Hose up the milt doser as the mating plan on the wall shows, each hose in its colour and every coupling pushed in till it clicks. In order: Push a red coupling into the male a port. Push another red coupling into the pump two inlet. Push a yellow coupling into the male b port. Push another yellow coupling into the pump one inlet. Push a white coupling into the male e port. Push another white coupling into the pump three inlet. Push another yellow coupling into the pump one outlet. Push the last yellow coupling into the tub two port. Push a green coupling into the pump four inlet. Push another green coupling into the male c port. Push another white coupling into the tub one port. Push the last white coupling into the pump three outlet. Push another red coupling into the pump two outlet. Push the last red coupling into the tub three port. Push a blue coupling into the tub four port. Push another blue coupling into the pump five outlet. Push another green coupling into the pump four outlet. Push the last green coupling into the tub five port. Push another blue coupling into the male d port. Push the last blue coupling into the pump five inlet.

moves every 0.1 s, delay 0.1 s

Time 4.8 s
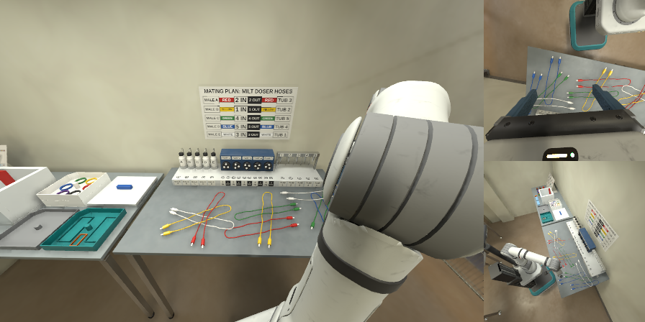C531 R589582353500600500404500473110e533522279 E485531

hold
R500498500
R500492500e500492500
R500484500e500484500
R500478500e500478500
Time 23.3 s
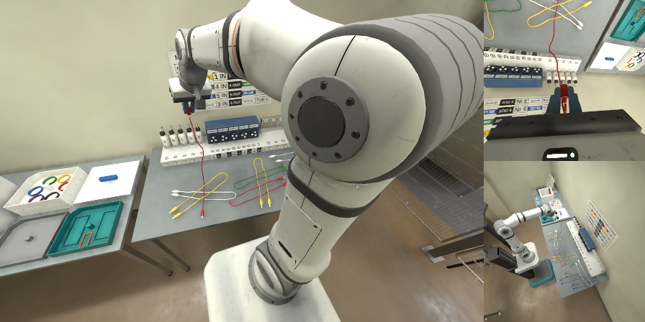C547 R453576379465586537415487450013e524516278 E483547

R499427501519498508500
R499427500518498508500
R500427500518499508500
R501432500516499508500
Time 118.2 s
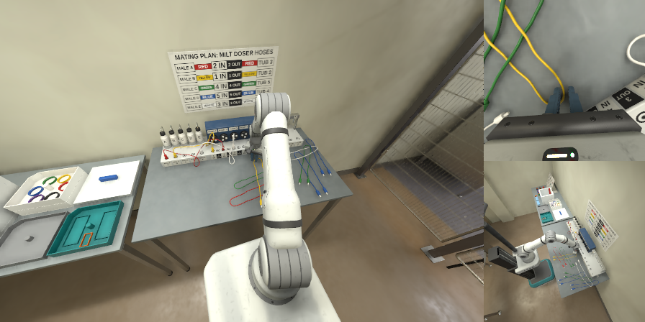C547 R519689424500600500407500537016e521563359 E483547

hold
hold
hold
hold
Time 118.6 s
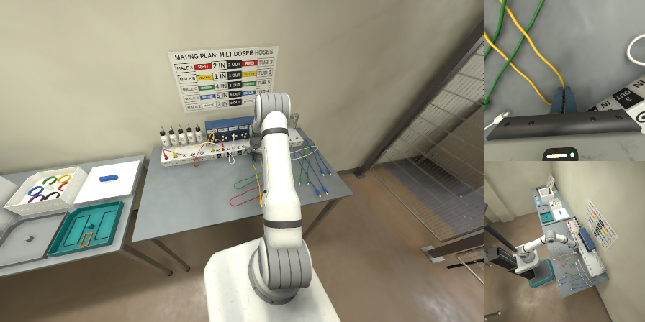C547 R519689424500600500407500537003e521563360 E483547

hold
R500488499
R500473498
R502457493
R505450486
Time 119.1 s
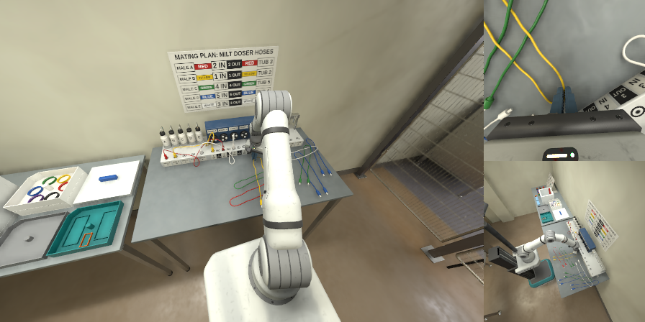C547 R519684423500600500407500537004e522560357 E483547

R507448479
R508450474
R509452471
R510452471
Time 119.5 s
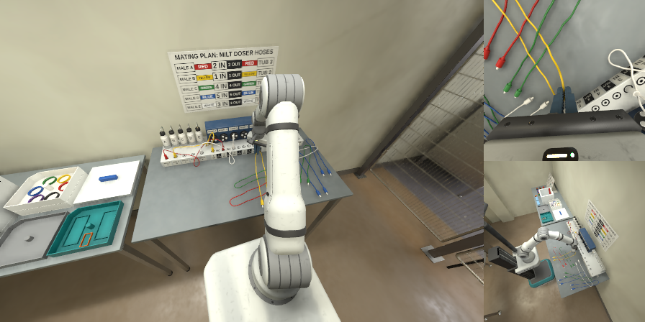C547 R521666417500600501407500537003e523545344 E483547

R510452471
R509458472
R509494473
R508520475
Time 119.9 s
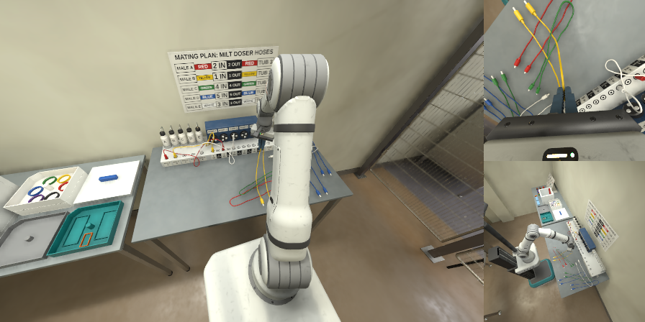C547 R525644404500600501407500537003e525532328 E483547

R507472479
R506404481
R505423480
R504487484
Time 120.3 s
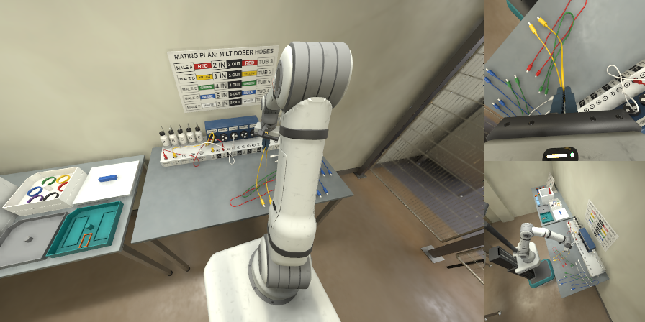C547 R528638395500600500407500537003e527524313 E483547

R503470496
R502398498
R501377491
R500413493
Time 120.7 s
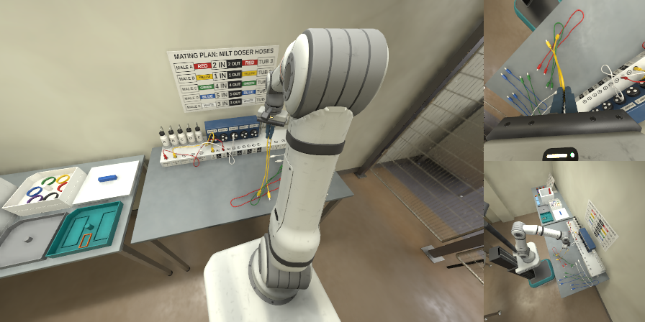C547 R530608391500600500407500537003e527520302 E483547

R500451503
R499465503
R500477498
hold
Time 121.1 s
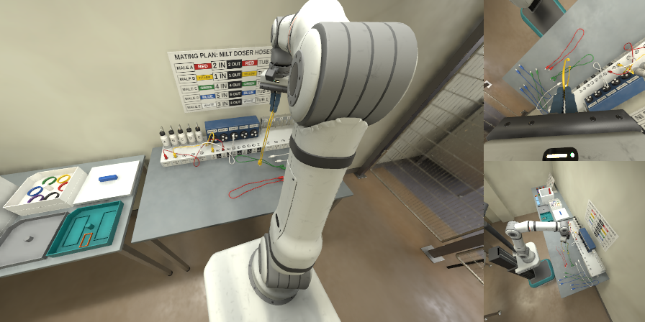C547 R530581390500600500407500537003e527519297 E483547

hold
hold
hold
hold
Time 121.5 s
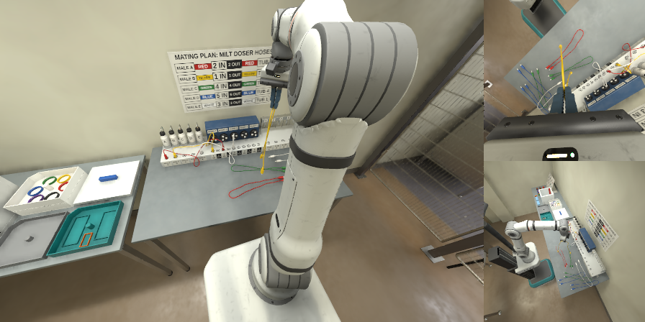C547 R530579390500600500407500537003e527519297 E483547

hold
R492500499500498500500
R483499497500496500500
R467499494500492500500
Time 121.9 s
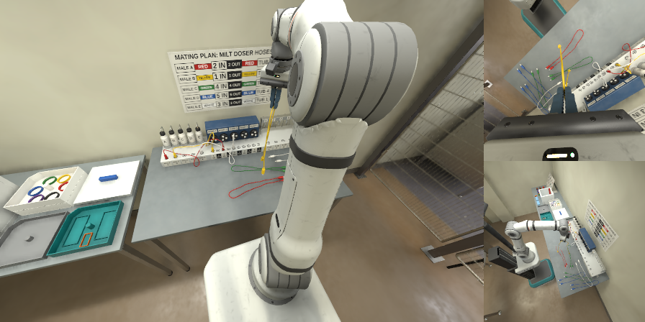C547 R529579390500600500407500536003e526519297 E483547

R453500492500489500500
R442500489500487500500
R438500488500486501500
R436500488500485501500
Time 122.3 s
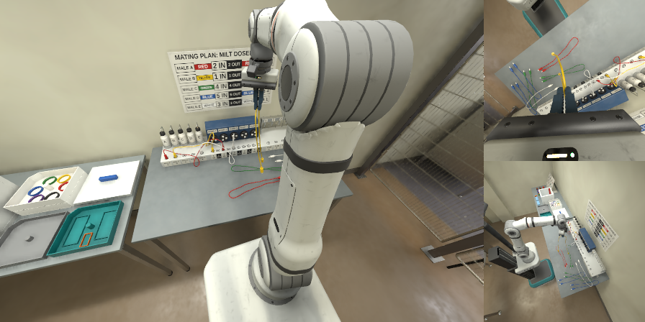C547 R511579387501600500403501523003e523518295 E483547

R436500489500485501500
R435500489500485501500
R435500489500486501500
R436503488500486501500
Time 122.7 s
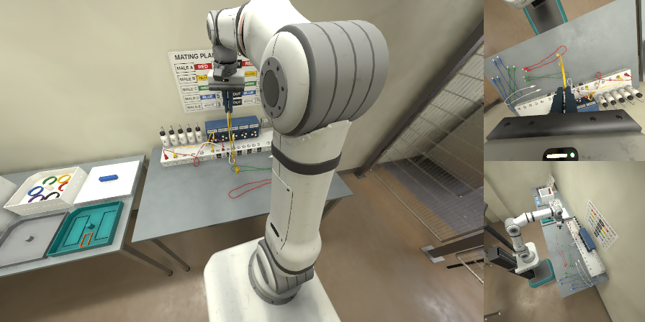C547 R485579382501600501400501502003e518518295 E483547

R438509489499486500500
R447520491499488500500
R459531494500490501500
R474542496500494501500
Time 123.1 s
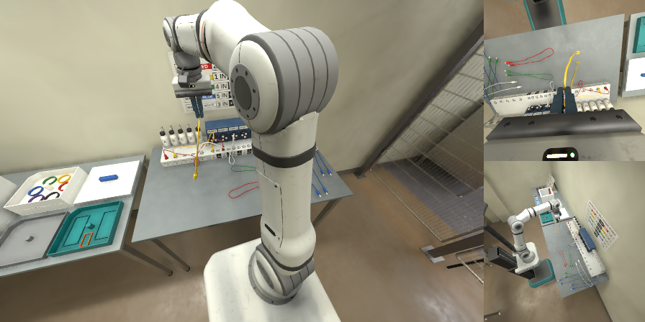C547 R462581378501600500401501484003e510520299 E483547

R483547497
R481551496
R475551495
R468551493
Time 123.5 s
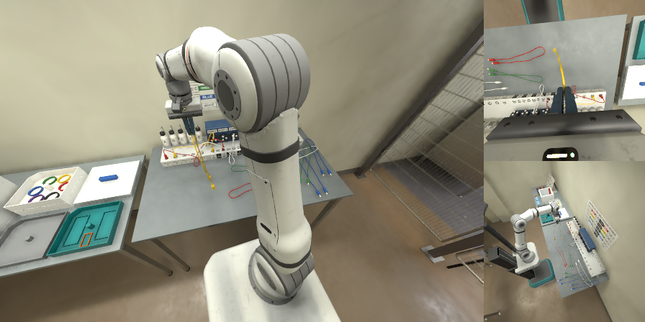C547 R450601376501600500403501477003e504522303 E483547

R463550492
R461550491
R460550491
R460550491
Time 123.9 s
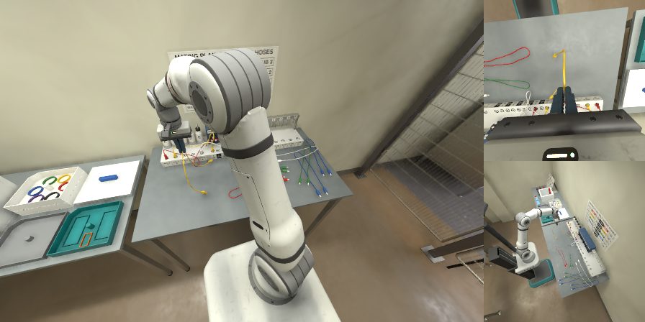C547 R436622372501600500403501477003e494528309 E483547

R460550491
R461550491
R461550491
R460550492
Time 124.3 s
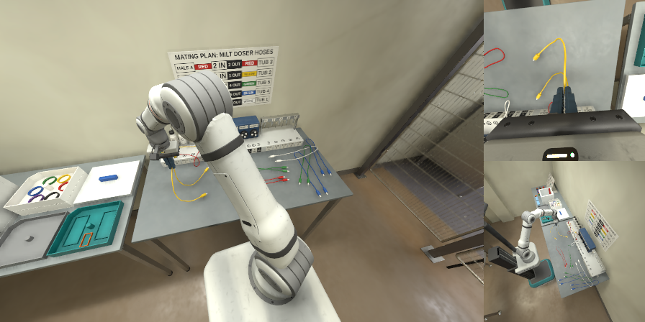C547 R420644368501600500403501477003e479537315 E483547

R460551491
R461550491
R461550491
R461549491
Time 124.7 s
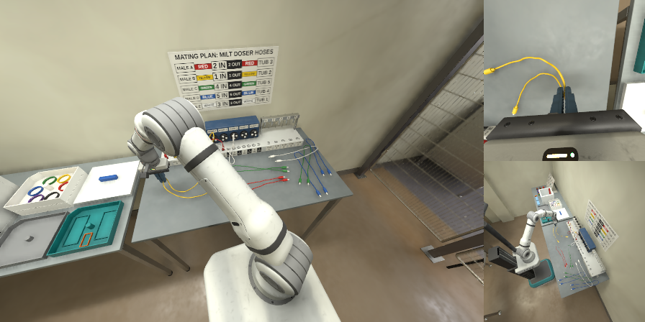C547 R404665365501600500403501477003e464552319 E483547

R463547492
R470538493
R478528495
R488515498
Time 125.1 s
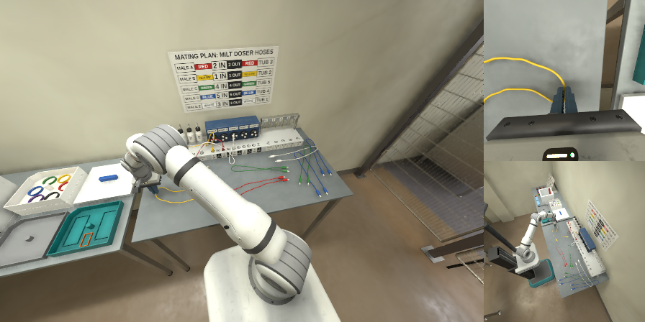C547 R389684361501600500403501477003e451569321 E483547

R495506499500500501531
hold
hold
hold
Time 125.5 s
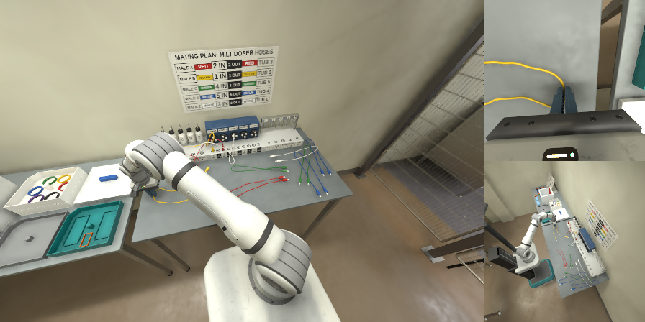C547 R386688360500600500403500477006e448573321 E483547

hold
hold
hold
hold
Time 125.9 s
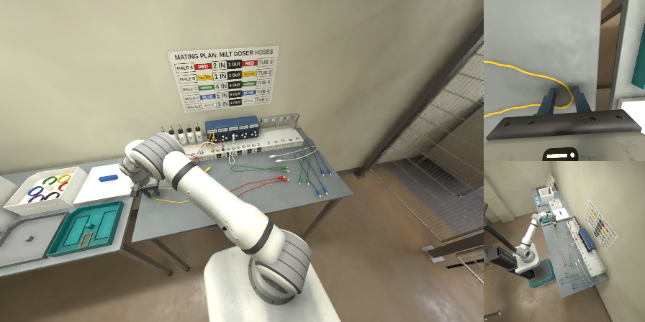C547 R386688360500600500403500477034e449573321 E483547

R500499500
R500494500
R500487500
R500477500
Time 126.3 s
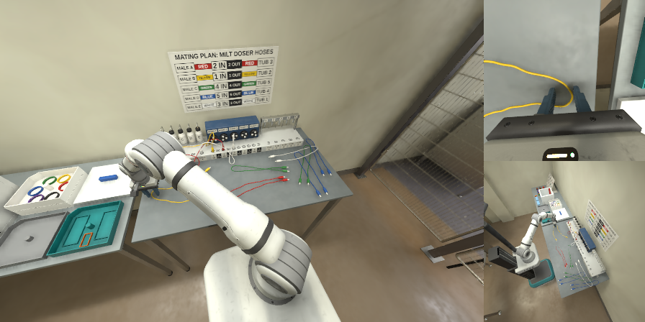C547 R386686360500600500403500477034e449573321 E483547

R500472500
R500480500
R501493499
hold
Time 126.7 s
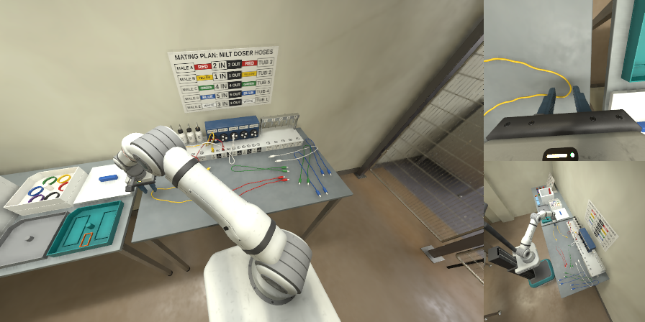C547 R385678361500600500403500477034e451567320 E483547

hold
R510494499500495498494
R521490498501489495500
R529488498502482492500
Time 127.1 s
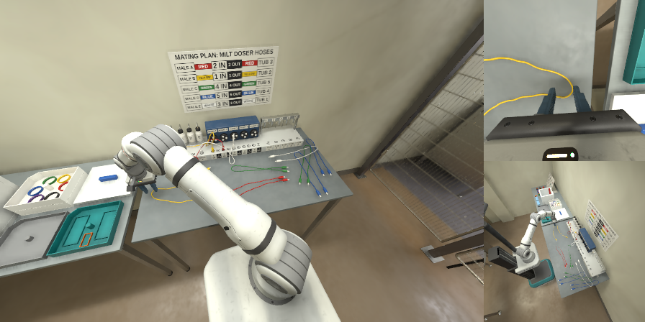C547 R388677360502600500404502473034e452566319 E483547

R531490498502476490500
R532491498501471488500
R533491498500470486500
R535491498500470485500
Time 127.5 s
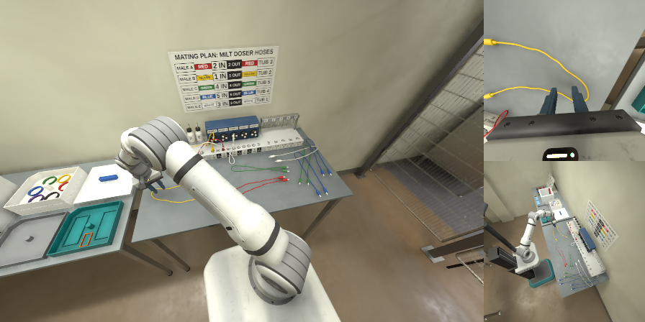C547 R401672359515599506421515441028e455560317 E483547

R535492498499470485500
R535493498498471484500
R535493498497471484500
R534494498496472483500
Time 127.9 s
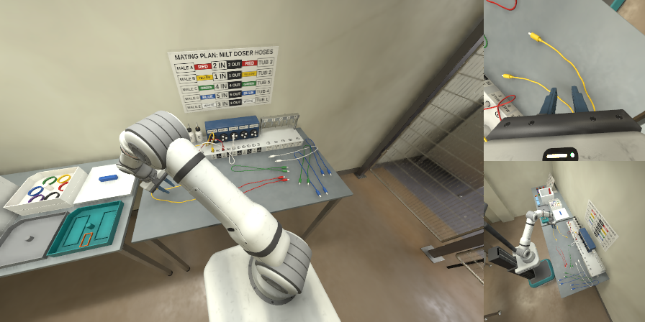C547 R415669359532594514457527414028e458555314 E483547

R534495499495472482500
R533497499494473482500
R532499498493474481500
R531501498492474480500
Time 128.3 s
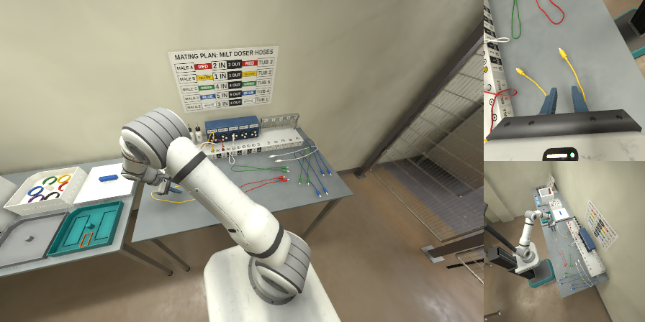C547 R430668358547585523502525403028e459552312 E483547

R531504498491476480500
R531511498491481482500
R531517498491487484500
R522520499494494489500
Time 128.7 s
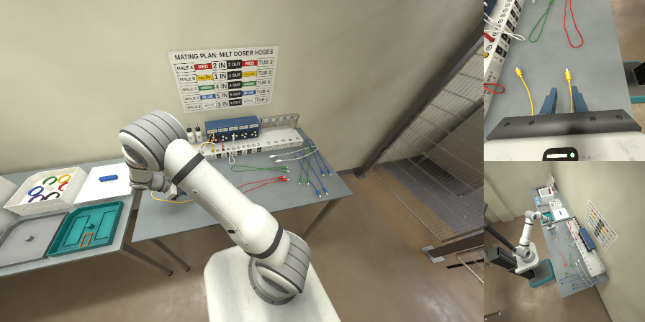C547 R442671357560574529536507407028e458553312 E483547

R511518499497498494500
R503510499
hold
R500500500
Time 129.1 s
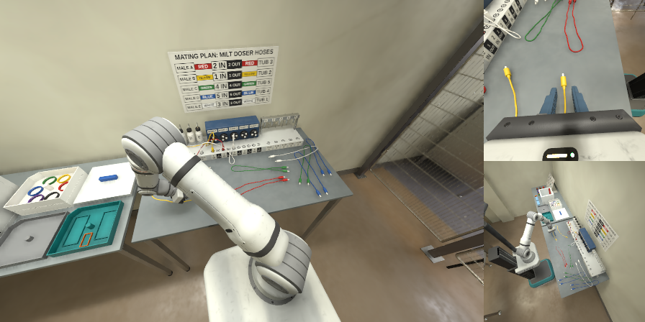C547 R447676357565571528540500408028e455558314 E483547

hold
R501501501
R506502503
R513504506
R518509509500498500500
